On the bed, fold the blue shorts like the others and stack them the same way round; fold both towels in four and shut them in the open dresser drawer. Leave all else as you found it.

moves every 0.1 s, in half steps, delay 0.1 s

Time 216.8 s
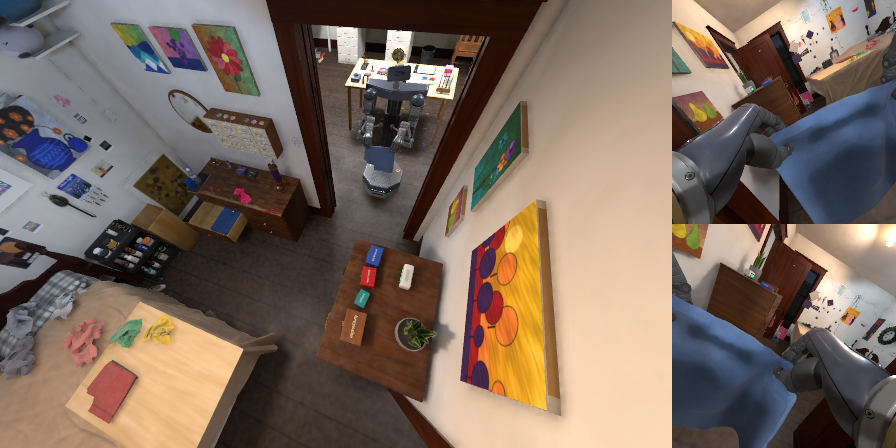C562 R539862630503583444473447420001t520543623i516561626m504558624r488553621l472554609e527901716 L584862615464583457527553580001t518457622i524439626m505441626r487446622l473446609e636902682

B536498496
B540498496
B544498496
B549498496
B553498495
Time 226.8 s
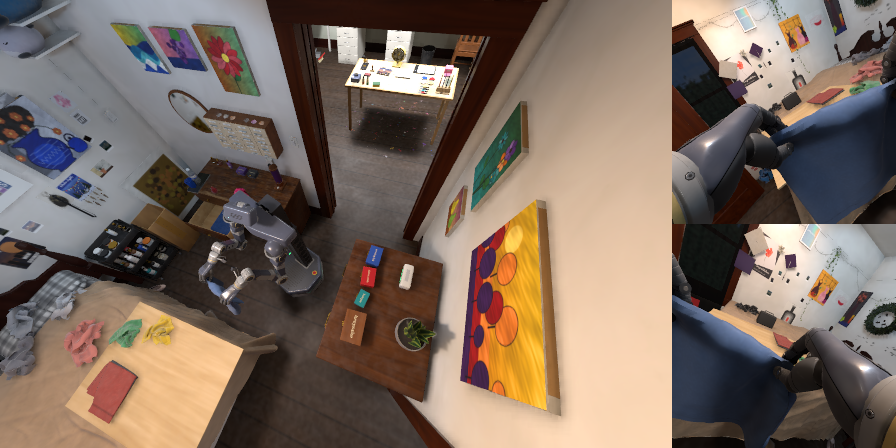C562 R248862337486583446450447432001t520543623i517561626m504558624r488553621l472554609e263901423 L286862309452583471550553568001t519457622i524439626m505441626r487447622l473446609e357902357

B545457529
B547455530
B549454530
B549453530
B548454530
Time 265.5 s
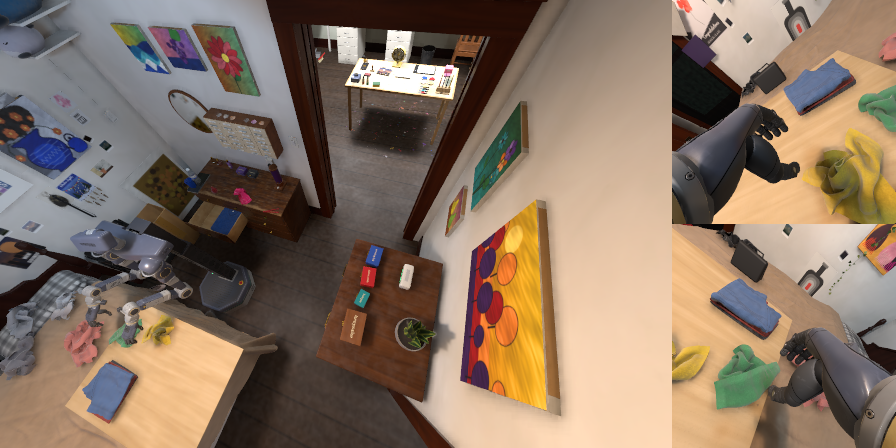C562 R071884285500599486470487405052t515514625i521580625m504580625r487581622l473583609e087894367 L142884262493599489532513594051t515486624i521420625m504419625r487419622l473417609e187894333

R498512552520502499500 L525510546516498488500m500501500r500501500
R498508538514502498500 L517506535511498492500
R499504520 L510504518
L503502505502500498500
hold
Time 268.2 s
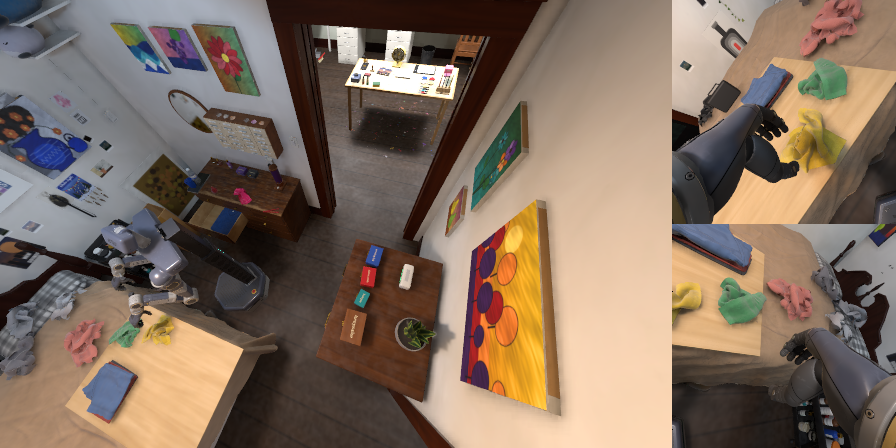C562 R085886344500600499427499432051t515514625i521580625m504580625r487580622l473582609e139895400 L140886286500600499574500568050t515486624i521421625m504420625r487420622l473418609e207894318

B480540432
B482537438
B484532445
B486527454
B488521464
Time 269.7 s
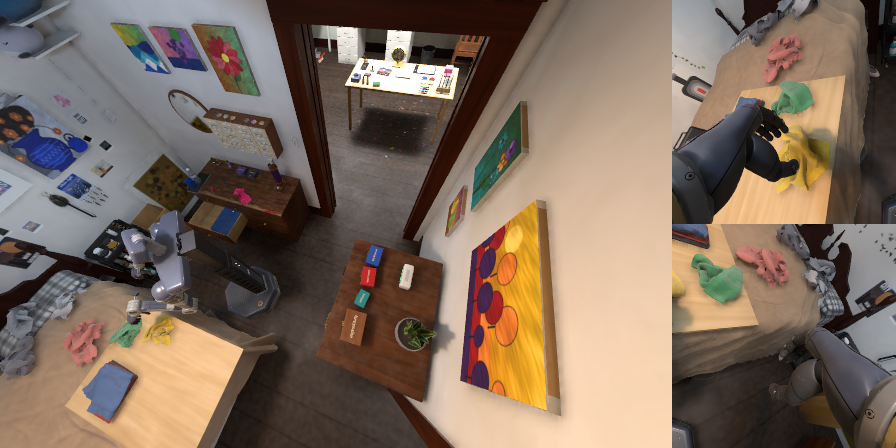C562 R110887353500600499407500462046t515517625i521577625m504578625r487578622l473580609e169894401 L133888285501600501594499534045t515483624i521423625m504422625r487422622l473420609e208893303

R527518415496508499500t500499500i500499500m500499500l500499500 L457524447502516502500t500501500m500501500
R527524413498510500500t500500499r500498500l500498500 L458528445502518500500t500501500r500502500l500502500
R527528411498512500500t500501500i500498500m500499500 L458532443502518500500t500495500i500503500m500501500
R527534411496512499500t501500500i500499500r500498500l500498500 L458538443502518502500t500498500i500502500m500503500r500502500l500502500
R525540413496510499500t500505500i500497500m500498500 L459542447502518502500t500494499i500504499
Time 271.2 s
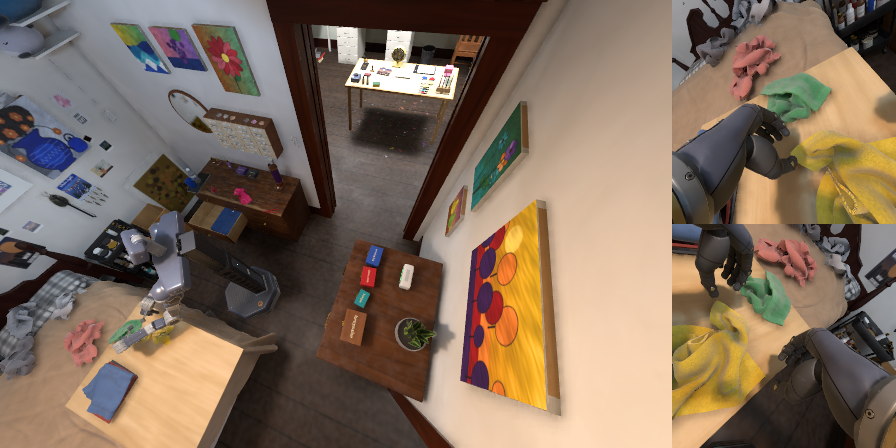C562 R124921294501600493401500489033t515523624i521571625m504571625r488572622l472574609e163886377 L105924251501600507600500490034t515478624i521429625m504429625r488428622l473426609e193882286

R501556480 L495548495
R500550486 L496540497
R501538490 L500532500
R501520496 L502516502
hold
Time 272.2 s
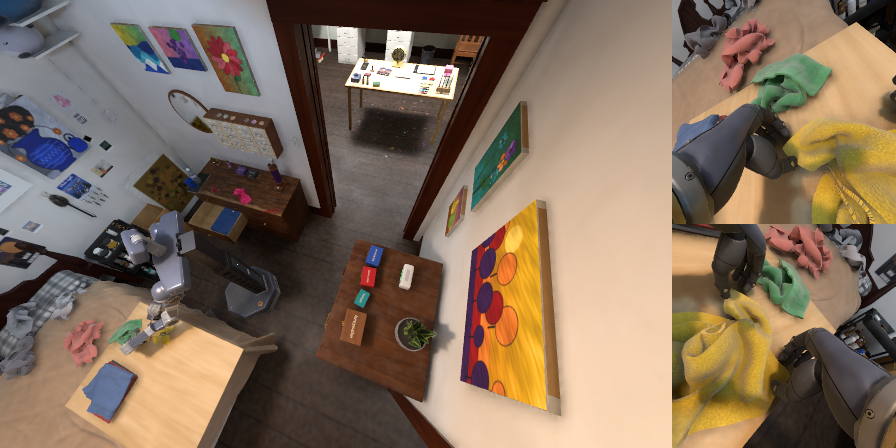C562 R124937288501600493401500489034t515522624i521571625m504571625r488572622l472574609e164884374 L104937249501600507600499490034t515478624i521429625m504429625r488428622l473426609e191880285

R499514504 L501512508
R499516504 L501512508
R499514504 L501510506
R501512504t500501501
R499510504
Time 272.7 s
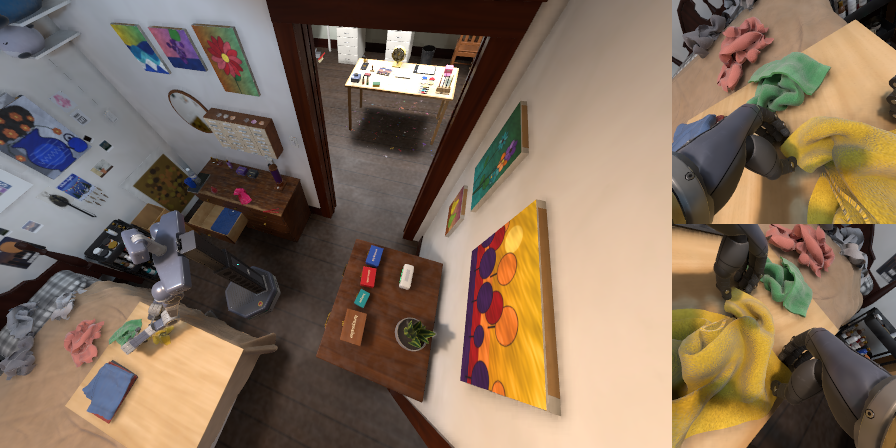C562 R124939288501600492401500488035t515522624i521571625m504571625r488572622l472574609e164884373 L103939250501600507600500490034t514478624i521429625m504429625r488428622l473426609e191880285

hold
Lt502499500
R501508506
L501506504
Rt500502500i500499500r500497500l500497500 Lt502497500i500501500m500502500r500502500l500502500
Rt500507499i500497500m500498500r500494500l500494500 Lt501494500i500502500r500506500l500506500
Rt501512497i500494499m500497499 L503504505t502485497i500507499m500504499
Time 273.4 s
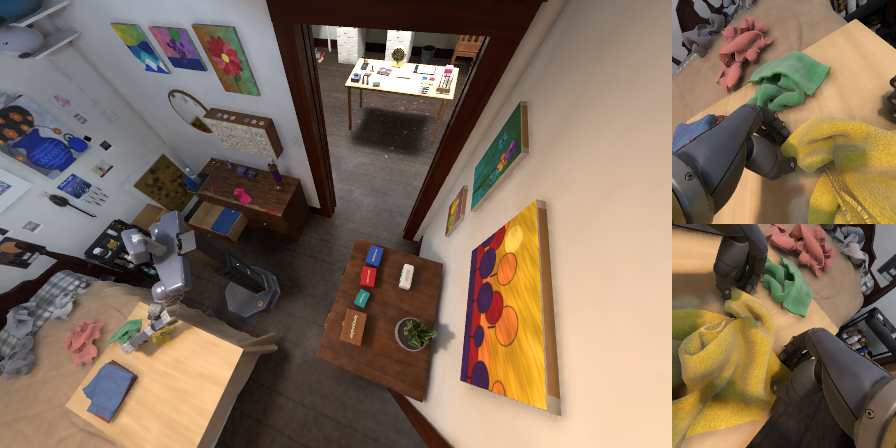C562 R124939288501600492401501488034t515522625i521571625m504571625r488570622l472572609e164884373 L103939250501600507600499490034t514479624i521429625m504430625r488429622l473427609e191880285

Rt501514497i500494499m500497499r500496500l500496500 Lt502480495i499509498m500505498r500505500
R499506504t501514497i500495499m500497499 Lt502480495i499509498m500505499r500503500l500503500
Rt501514497i500495499m500497500l500498500 Lt501489497m500504499r500503500l500503500
R499504504t500509498m500497500r500498500l500498500 L501502504t500499500i500502500m500502500r500503500l500504500
R499504504t500503500r500497500l500497500 L502504502t499504502i500500501r500504500l500504500
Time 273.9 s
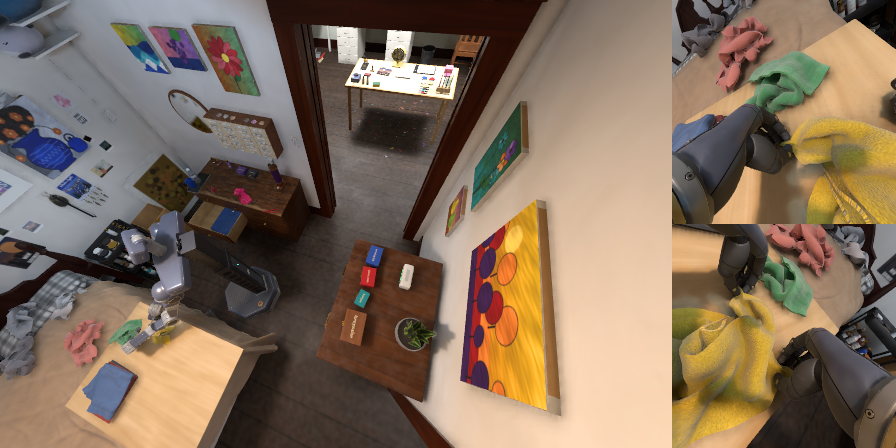C562 R124940288501600492401501489015t516535622i521563624m504567624r488565622l472567609e164884374 L103940250501600507600499490006t516459620i520439623m504435624r488436622l473434609e191880285

R501504504t499497501i500500501r500497500l500497500 Lt499506503i501499501m500501501
R501506504t499496502i500501501r500497500 L504504503t499507503
Rt499495502l500498500 L504506503t499507502r500502500l500502500
Rt499494502i500501500m500499501r500498500 Lr500502500
L506508503t499506502i500499501m500500501
R503508505t499493502i500502500m500500501r500501500l500501500 Lt499507502i500498501m500499501r500499500l500499500
Rt499492502r500503500l500503500 Lt499508502r500496500l500496500
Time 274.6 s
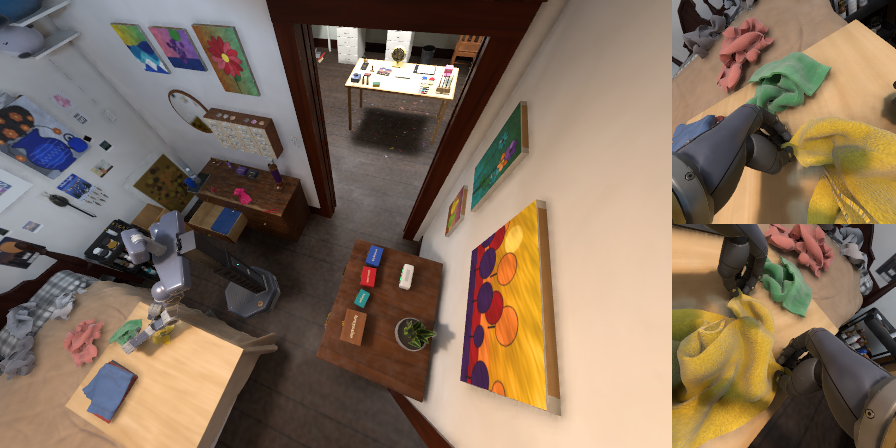C562 R123939288501600492401500489012t516537622i521563625m504564625r488560622l472562609e164884373 L103940250500600507600500490009t516462622i521437625m504438624r488441622l473439609e191880285

Rr500505500l500505500 L506510503t499508502i500498500m500498501r500494500l500494500
Rt499494502i500499500m500499500r500502500l501502500 Lt499507502i499500500r500499500l500499500
R503508505t499500501i500498500r500497500l501497500 Lt500502501i500502499m500499500r500504500l500504500
Rt500507498i500495499m500497499 L506508503t500498500i500505499m500501500
Rt500513495i499492497m500495498 Lt500494499i500506499
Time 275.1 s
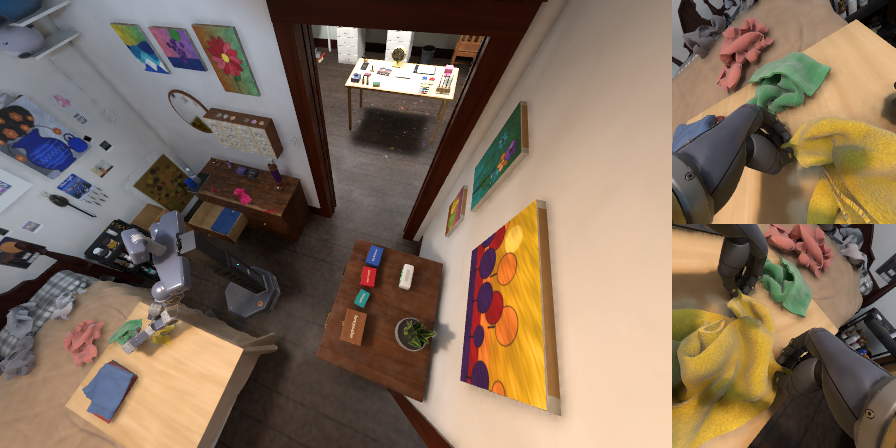C562 R124939288501600492401500489011t516537623i521562625m504564625r488561622l473563609e164884373 L103940250501600507600500490009t516463622i521439624m504437624r488440622l473438609e191880285

Rt501515494i499492497m500494498r500498500l500498500 Lt501491497i500507498m500503499
Rt501514495i500493498 Lt502483494i499510497m500505499r500501500l500501500
Rt502516493i500490497m500496499 Lt502481492i499511496m500506498
Rt502522489i500487495m500494498l500499500 Lt502480491i499512496m500506499r500501500l500501500
Rt502523488i499485494m500494498r500498500l500498500 Lt503477489i500514495m500507498r500502500l500502500
Rm500494498 Lt503476488i500515494m500508498r500502500
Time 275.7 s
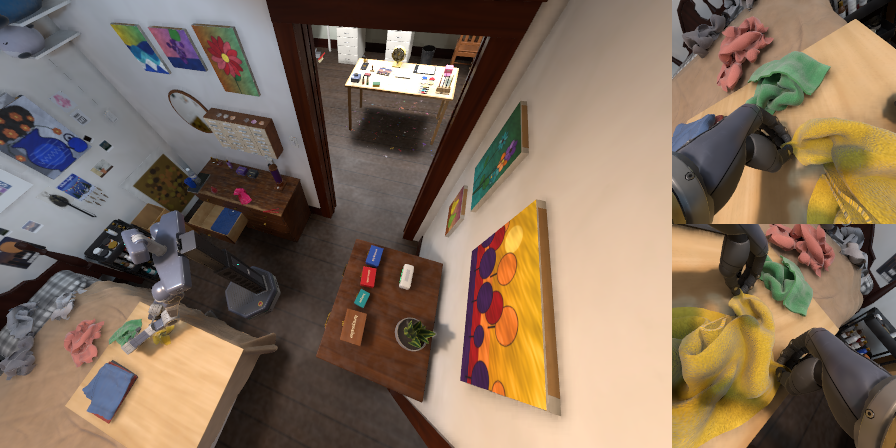C562 R124940288501600492401500489000t517544621i521560624m504558623r488558622l473560609e164884374 L103940250501600507600500490002t516459622i521442624m504441624r488443622l473441609e191880285

Rt502523488i499484494 Lt503475487i499516493r500502500l500502500
Rt503524488m501494498r500499500l500499500 Lt503473486i499517493m501508497r500502500l500502500
R499506504i500483494r500499500l500499500 Lm501508497
Rt503524487m500493498l500498500 Li499518493m501508497l500502500
Ri500482494r500498500 Lt502473486i498518493r500501500
Rt503525486i499482493m500492497 Lm500509497r500501500
Ri499482493l500499500 Lt503472486i500519493
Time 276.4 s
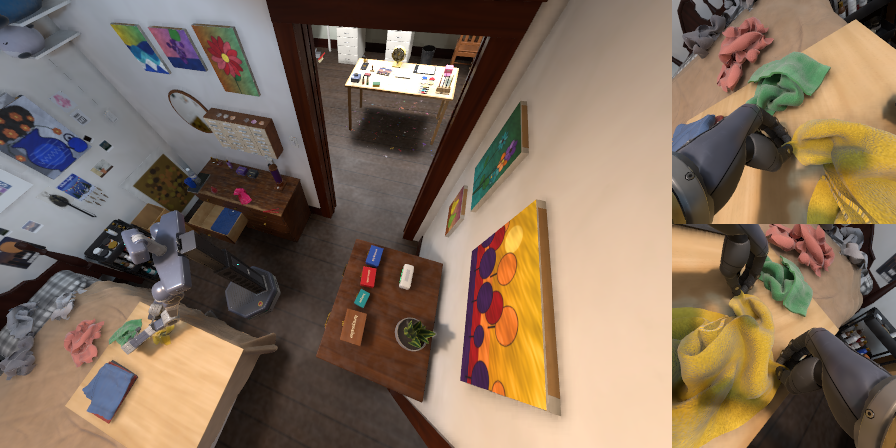C562 R124940288501600492401500489000t517544621i521560625m504557624r488555622l473557609e164884374 L103940250500600507600500490001t516458622i521442625m504443624r488446622l473444609e191880285

Ri499481493r500499500l500499500 Lt503472485i499519492r500501500l500501500
Rt503526486 Lt503471485i500520492m501509496r500502500
R502506502m501492497r500499500l500499500 Ll500502500
R502506502t502527486r500499500
Ri497481492l500499500 Lt501470484i492518492m500510496r500501500
Rr500499500 Li490516493
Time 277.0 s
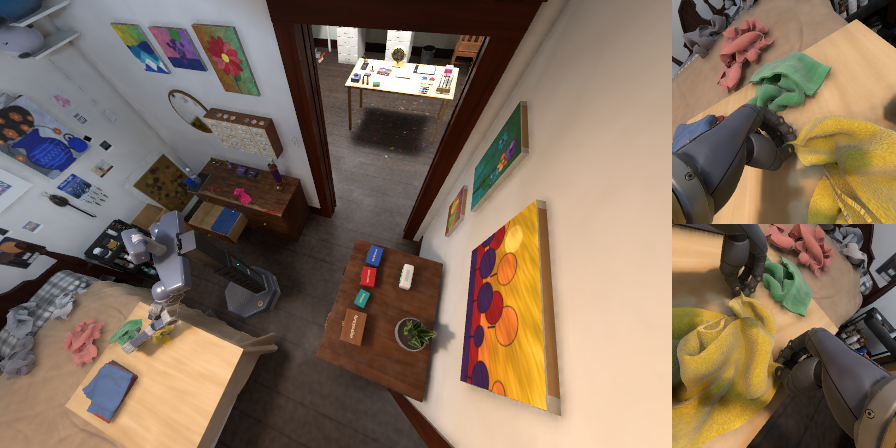C562 R124940288501600492401500489000t518544622i523559625m504556624r488554622l472556609e164884374 L103940250500600507600500491000t519459623i530445625m504443625r488448622l473446609e191880285

Rt502527485m500492497l500499500
Ri499480492 Li494519492
hold
Li497520491
Rr500499500 Lt503469484l500501500
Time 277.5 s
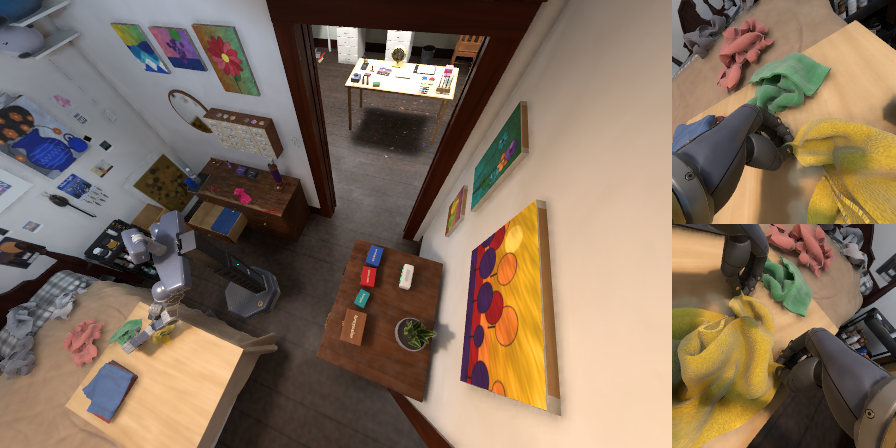C562 R124940288501600492401500489000t517545622i522560625m504556624r488553622l472555609e164884374 L103940250500600507600500490000t516459622i525443625m503443625r488449622l473446609e191880285

Rt502528485m501492497
R502506502 L505508505t503469484i493519492r500501500
R501492504502502502500m500491496 L506494503500502500500
R503474505499502504500i498479491m500491496l500499500 L506476499501502504500i495520491m501511495
R506456503499502506500 L507458495503502507500i499522490
R505442505499504508500t502528484i497478491r500499500l500499500 L509442495503502507500
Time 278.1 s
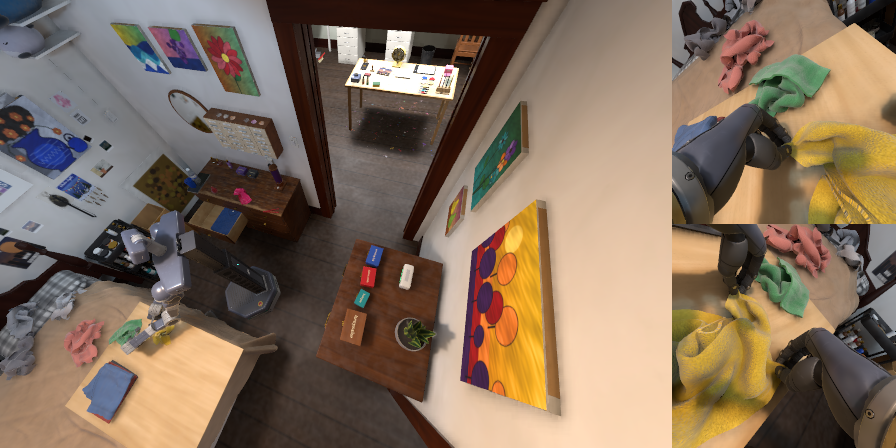C562 R124936289499600492401498490000t519545622i524560626m504555624r488552622l472554609e164885374 L103937250499600508599502489000t513458623i519442626m503443625r488450622l473447609e192881286

R507432507499504508500m501492496 L509430495503502509500
R507426507499504510500l500499500 L507424495502502510500t503469483r500501500l500501500
R507420505498504512500 L507420493502502510500i493521491
R507414505498504514500 L509416491504504513500t505477487m501505498
R510410503498502514500 L511410492504504515500t505481489m501506498
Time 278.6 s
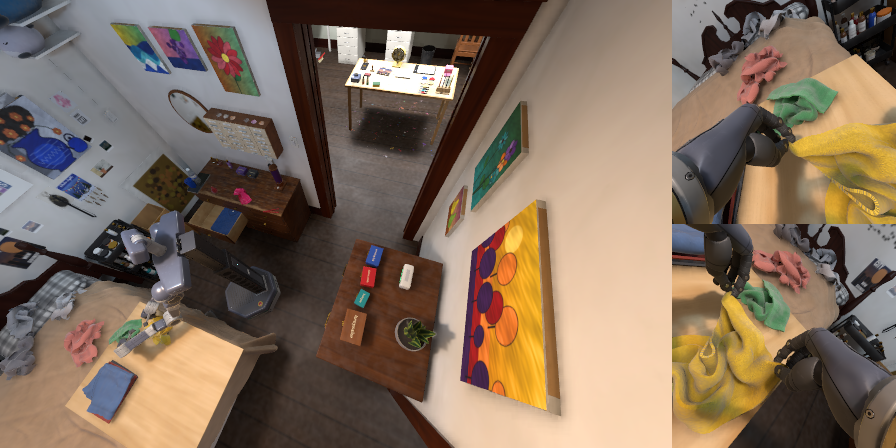C562 R125916290489599491401488494000t519546622i526559626m504554624r488551622l472553609e164884373 L105916248489599511599512488000t515442616i526451624m503449623r488450622l473448609e194882284

R512408504500502516500 L513406492502504514500t503491495i495508496r500501500l500501500
R511408506500504516500 L516404490502504514500m501504498
R509422505500504512500 L513420492504502513500i497509495
R504460503499502506500 L507460497i500511494r500498500l500498500
Li500511495
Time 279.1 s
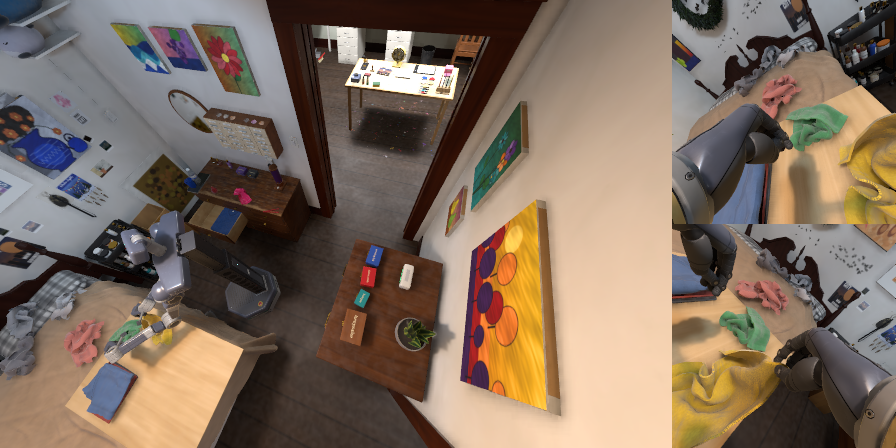C562 R127894290476597491403476496000t519546622i526559626m504554624r488551622l472553609e163882369 L108894245477597513596524485000t513437614i520454622m503449623r488451622l473449609e194880282

L499500504i499510495
Lt504496498i499508496m501505498
Lt503503503i500504497m500502499
R502498502 Lt501511507i501499499m500499500
L502498502t500518510i502495501m500497501
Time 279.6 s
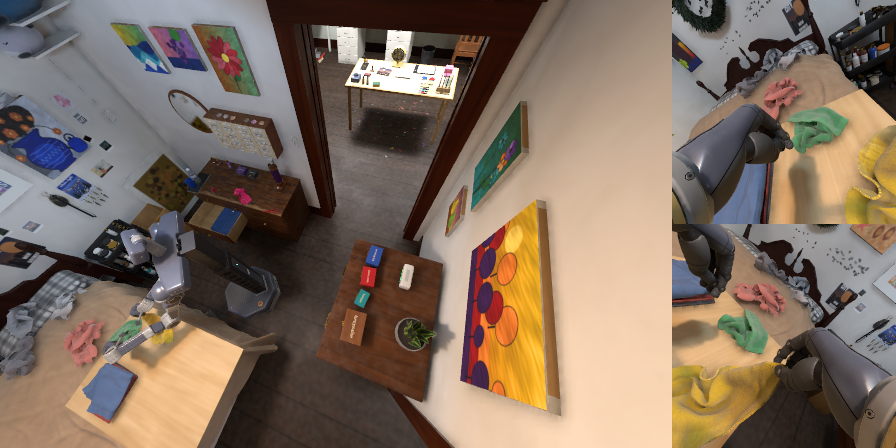C562 R127893290476597490403475497000t519546622i526559626m504554624r488551622l472553609e163881369 L108893245477596514596525486000t513437614i521454622m503449623r488449622l473447609e193880282

Lt499521511i502493501m500496501
hold
Lm500497501
Li501497501
Lt497518507i501499501m500499501
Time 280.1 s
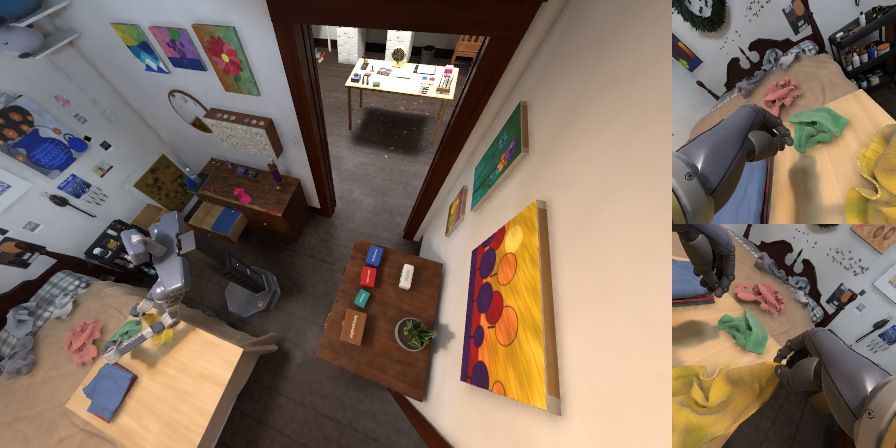C562 R127893290476597490403475497000t519546622i526559626m504554624r488551622l472553609e163881369 L108893245477596514596525486000t514440619i524450622m503449624r488449622l473447609e193880282

Li502499501
L504502503i502499501m499499501
L510516501498496498500t496517505i502497501m499496501r500498500l499498500
L518530499495492493500t496520506i501496501m500494502r500496500l499496500
L527542496493488491500t496528505i502487502m499488502r500492499l498490500
L533550493491486491500t496518504i501492502m499494502r500496500l500496500
L539554494492484489500t496525503i502487501m499488501r500491500l500492500
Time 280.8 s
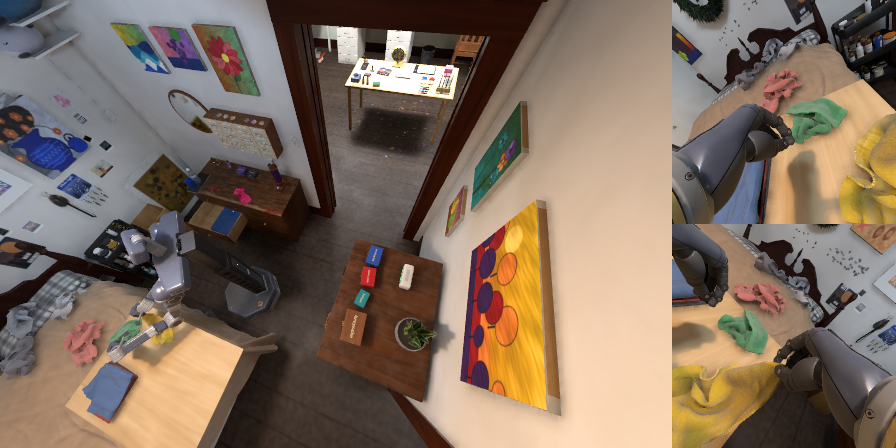C562 R127893290476597490403475497000t519546622i526559626m504554624r488551622l472553609e163881369 L111900244481598510597520490000t514447622i525447622m503447624r488445621l472442609e197883284

L546554493492482487500t499508500i500497500m501496500r500496501l501497500
L552552492492480487500t501513500i499491501m501489500r500491500l500490500
L559548495494480487500t502512500i497489501m501489500r500490500l500490500
L572538505498478490500i497490501r500490500l500490500
L585532515499476492500t502505499
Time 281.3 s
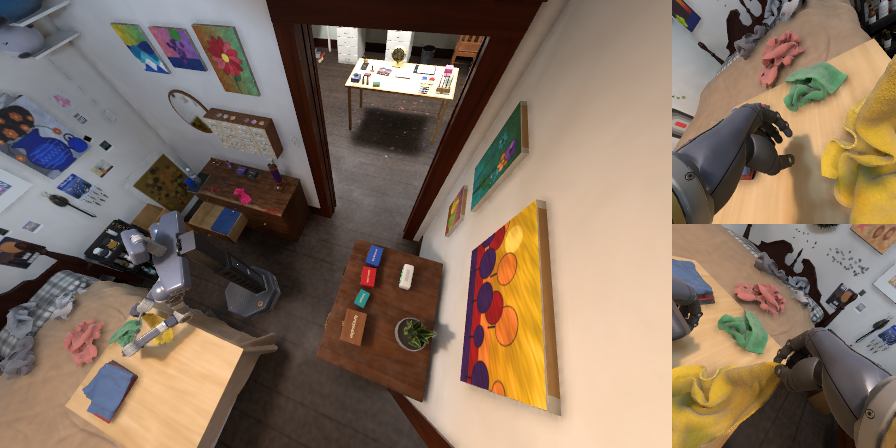C562 R127893290476597490403475497000t519546622i526559626m504554624r488551622l472553609e163881369 L127916241493600500599507509033t512477625i525429625m503429625r488431622l472428609e209891294

L589528527499476492500i498499500r500497500
L584528535501476492500
L568532534501480494500t501500500
L554536534501484494500m501500500
L540540530501488496500
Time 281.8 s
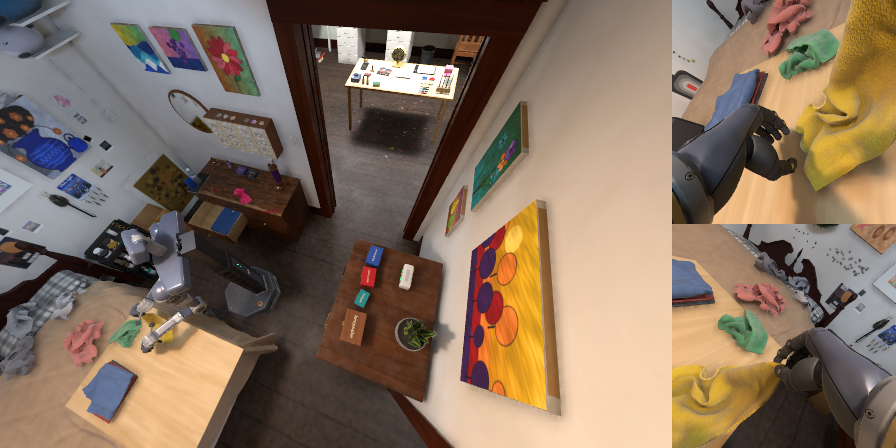C562 R127893290476597490403475497000t519546622i526559626m504554624r488551622l472553609e163881369 L149925248499600500595501530038t514480625i522427625m503427625r487427622l472425609e225896310

L528544526500492498500t501499500i499501501
L521542523500494500500
L515532520500496500500
L508516511
hold
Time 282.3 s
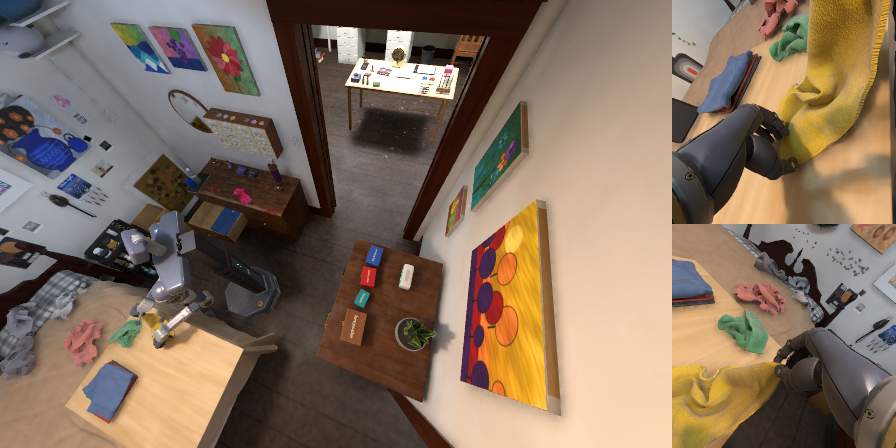C562 R127893290476597490403475497000t519546622i526559626m504554624r488551622l472553609e163881369 L156935254500600500593500536037t515479625i521427626m504427625r487427622l472425609e233896317

L500500502
hold
hold
L502500502
L500508502
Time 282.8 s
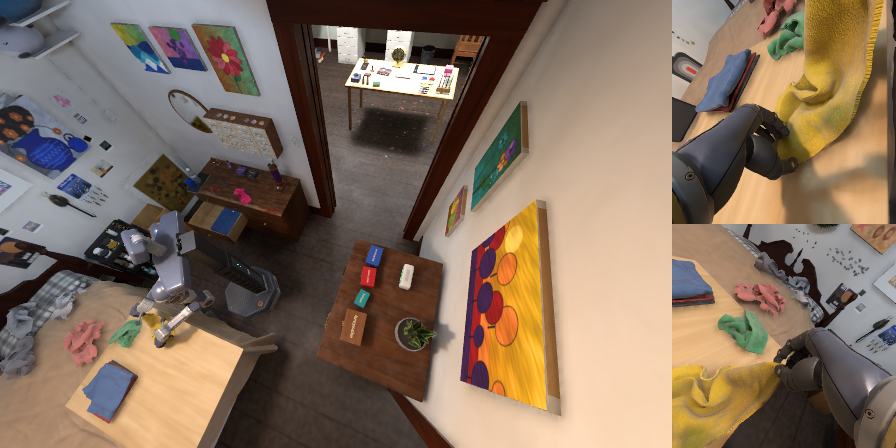C562 R127893290476597490403475497000t519546622i526559626m504554624r488551622l472553609e163881369 L155936254500600500593500536037t515479625i521427626m504427625r487427622l472425609e233896317

L498518502
L498522502
L500520502
Li500498500
L504512503i500496500m500500501
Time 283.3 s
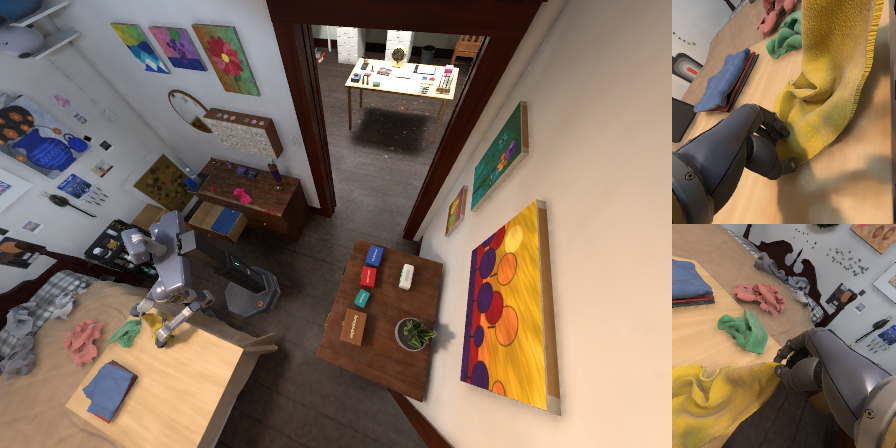C562 R127893290476596490403475497000t519546622i526559626m504554624r488551622l472553609e163881369 L154938254498600499593502536036t515479625i521430625m504427625r487427622l472425609e233896317

L504508503
Li500496501
Li500495501
L504506503t500498500i500496501r500504500l500503500
Lt501492499i500500501m500502500r500506500l500506500
L504506503t501487497i500504500m500504499
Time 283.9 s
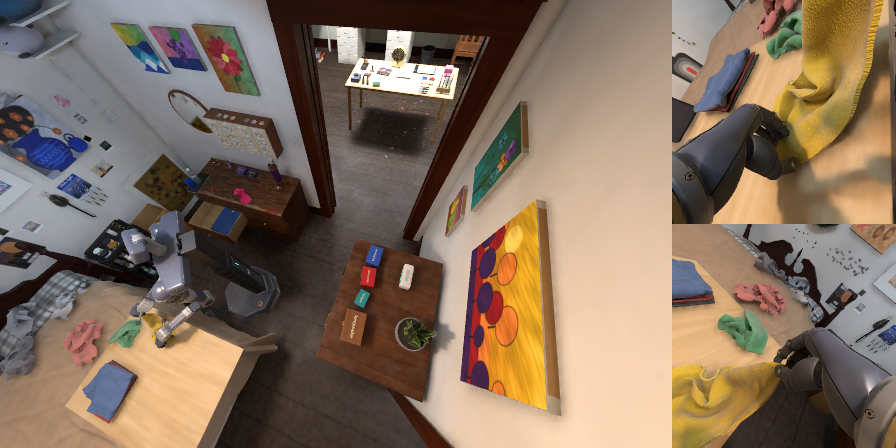C562 R127893290476597490403475497000t519546622i526559626m504554624r488551622l472553609e163881369 L155938254499600500593501536035t515478625i521429625m504427625r487429622l472426609e232896317

Lt501485497i500506499m500505499r500503500l500504500
Lt501489497i500507499m500505499r500503500l500503500
Lm500504499r500503500
L505504505t499510503i500500501m500501501r500499500l500499500
hold
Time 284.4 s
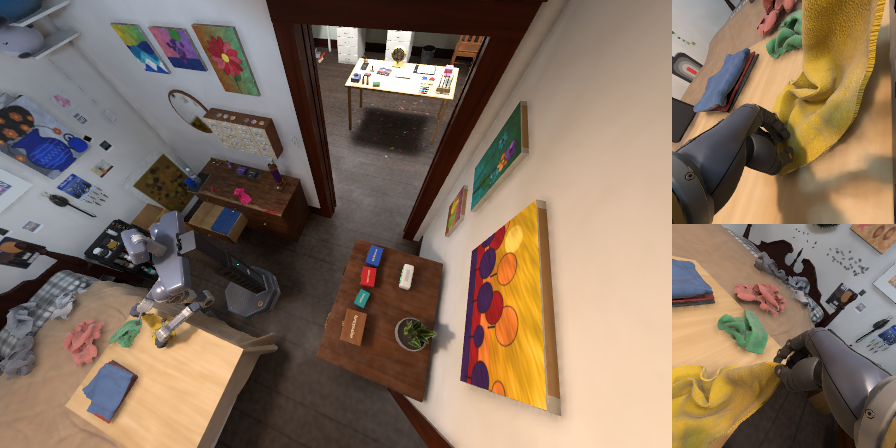C562 R127893290476597490403475497000t519546622i526559626m504554624r488551622l472553609e163881369 L154938254499600500593501536013t516462621i521435624m504433624r488434622l472432609e232896317

L503506505t499508503i500497501m500498501r500501500l500501500
Lt500497500i500501500m500501500r500504500l500504500
Lt501489497i500504499m500502499r500505500
Lt501487496i500506499m500504499l500503500
Lt501488496i500507499m500504499
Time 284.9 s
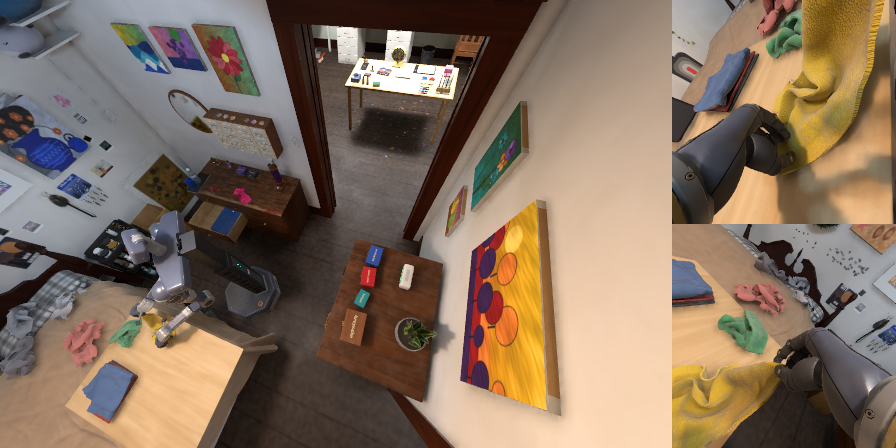C562 R127893290476597490403475497000t519546622i526559626m504554624r488551622l472553609e163881369 L154938254499600500593501536015t516465623i521435624m504434625r487437622l472435609e232896317

Lt501485495i500509498m500505499
L502498502500500500500t499511503i500499501m500501501r500498500l500498500
Lt499506503i500499501m500500501r500502500l500503500
Lt500497499i500504499m500502499r500503500
Lt502483493i500508497m500505498r500504500
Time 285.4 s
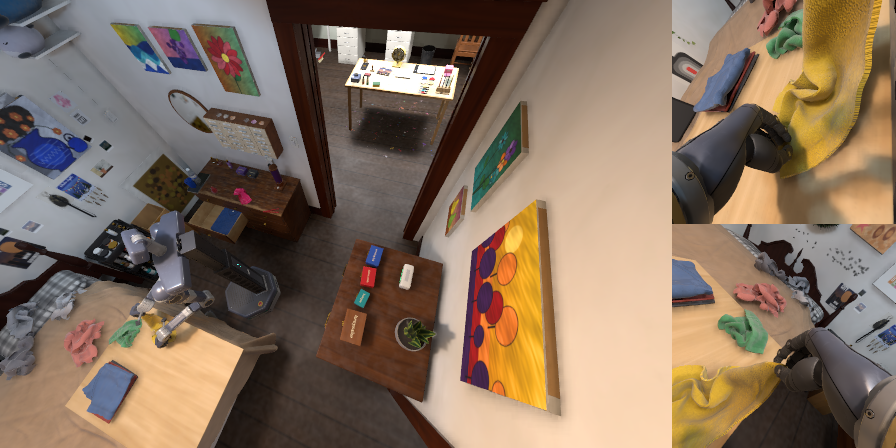C562 R127893290476597490403475497000t519546622i526559626m504554624r488551622l472553609e163881369 L154938254499600500593501536008t515462622i521440624m504437625r487438622l472437610e233896317

Lt502485494r500503500l500502500
Lt499516505i500493502m500497502r500496500l500497500
Li500492503l500495500
Li500491503r500495500
Li500492502m500497501
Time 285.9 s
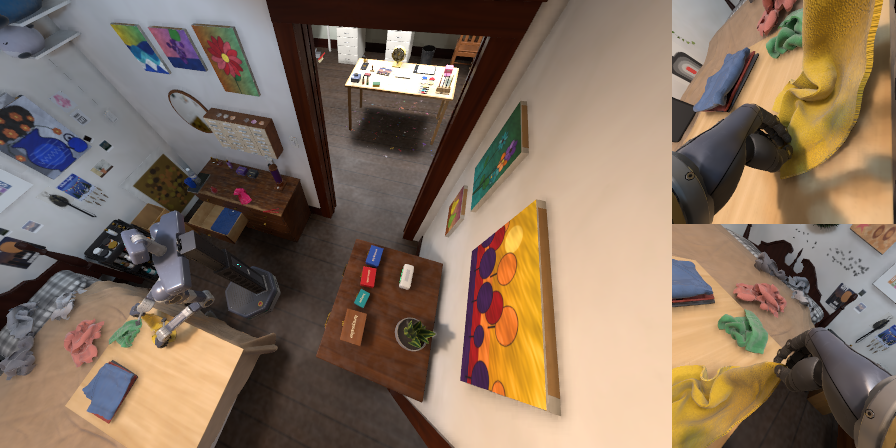C562 R127893290476597490403475497000t519546622i526559626m504554624r488551622l472553609e163881369 L155938254499600500593501536013t515467624i521439625m504438625r487437622l472435610e232896317

hold
Li500494501
Lm500499500
hold
Lt500496500i500501501m500503500r500504500l500504500
L502496502t500494500i500505500m500505500r500505500l500506500
L502490502t500500499i500501500m500501500r500500499l501500500
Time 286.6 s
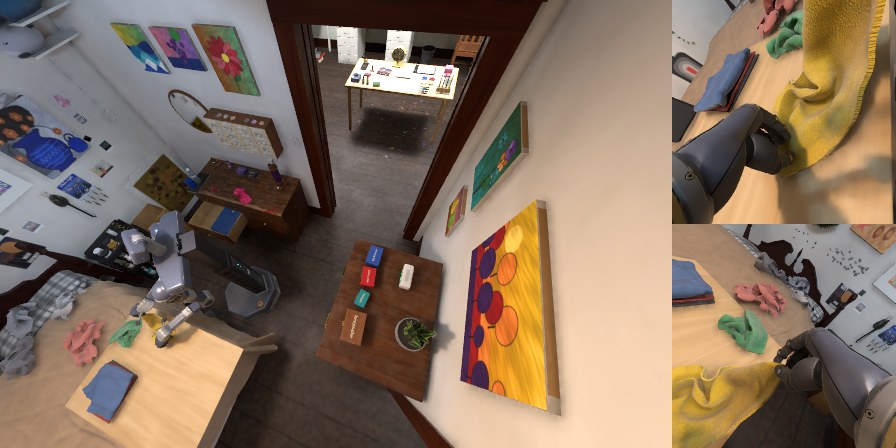C562 R127893290476597490403475497000t519546622i526559626m504554624r488551622l472553609e163881369 L155938254499600500593501536014t515467625i521437626m504438625r487439622l472437610e232896317

L505486505t500502500r500498500l500497500
L507482505t500504500r500497500
L509484505498502502500t500506500i500495500m500494500r500494500l500494500
L511490506495506503500t500503500i500497500m500497500r500497500l500497500
L515496506491512505500t500506500i500494500m500494500r500494500l500494500
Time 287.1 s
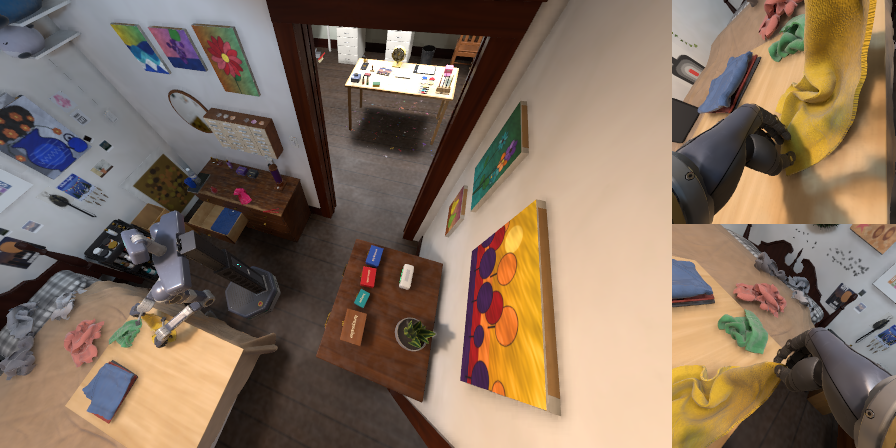C562 R127893290476597490403475497000t519546622i526559626m504554624r488551622l472553609e163881369 L156935255498600498594503534023t515472624i521434626m504434625r487433621l472432610e234896319

L517500507487516506500t500503500i500498500m500498500r500498500l500498500
L515502506487516506500t500505500i500495500m500495500r500495500l500495500
L510502503489514506500i500497500r500497500
L506508503493510503500
L502514502
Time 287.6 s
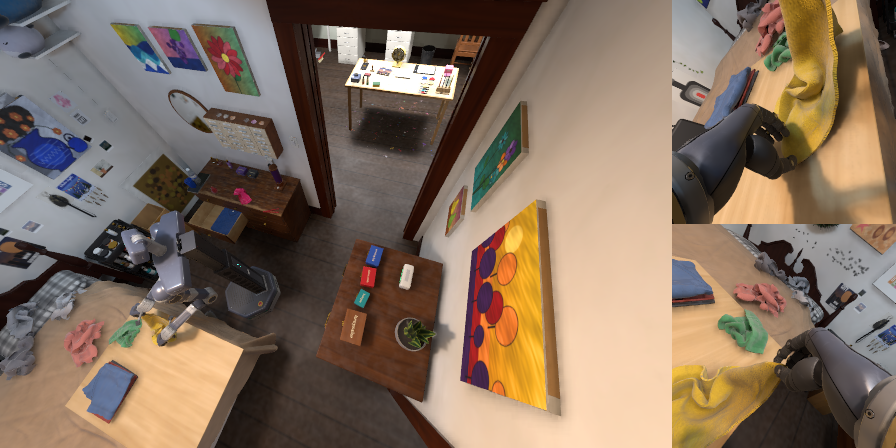C562 R127893290476597490403475497000t519546622i526559626m504554624r488551622l472553609e163881369 L159936255492599489597510521033t515477624i521429626m504429625r487428621l472426610e238895323

L500514502
L502512502
L502506502
hold
hold
